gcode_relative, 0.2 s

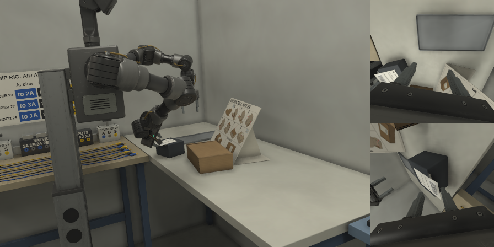R 331 247 98, 51 68 -52, -53 -23 -82, 42. L 585 446 203, -1 -7 -100, 100 -9 0, 76. Base. Camera 0 -1419 540, 28 94 -21, 95 -29 -7

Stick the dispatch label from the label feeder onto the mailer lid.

T1 G91 G1 X2.2 Y3.7 Z-2.8
